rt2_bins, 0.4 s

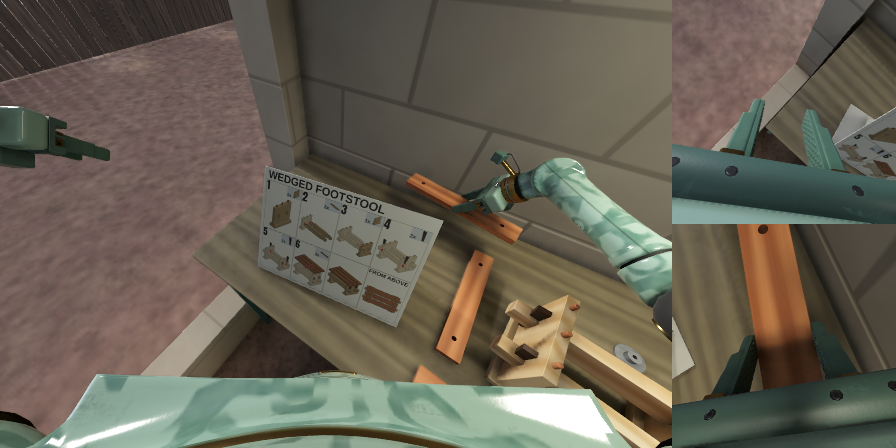R 575 -353 131, 40 44 -80, 74 -68 0, 55. L 449 448 376, 62 0 -79, -1 -100 0, 40. Base. Camera 119 1 617, 61 2 -80, 3 -100 0

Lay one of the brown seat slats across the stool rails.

0 128 128 128 128 128 128 151 128 128 128 128 128 128 162 94 94 91
